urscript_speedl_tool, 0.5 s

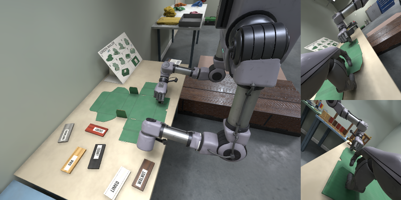R 25 698 706, -15 91 -38, -25 -40 -88, 11, tips 16 28 108, 23 65 109, 5 44 74, -11 40 66, -27 38 60. L -35 708 491, -1 95 30, -9 30 -95, 11, tips 15 -28 108, 23 -65 109, 5 -44 74, -11 -40 66, -27 -38 60. Base. Camera 714, -5 68 73, 100 7 0

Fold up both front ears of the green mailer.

speedl(in_tool([0.000, -0.001, 0.000, 0.00, 0.00, 0.00]), a=5) # right
rq_move(221) # right
set_thumb([0.000, 0.000, 0.000]) # right
set_index([0.000, 0.000, 0.000]) # right
set_middle([0.000, 0.000, 0.000]) # right
set_ring([0.000, 0.000, 0.000]) # right
set_little([0.000, 0.000, 0.000]) # right
speedl(in_tool([0.002, -0.018, -0.026, 0.00, 0.00, 0.01]), a=5) # left
rq_move(227) # left
set_thumb([0.002, 0.001, 0.000]) # left
set_index([0.000, 0.000, 0.000]) # left
set_middle([0.000, 0.000, 0.000]) # left
set_ring([0.000, 0.000, 0.000]) # left
set_little([0.000, 0.000, 0.000]) # left
set_base([0.000, 0.000, 0.000])
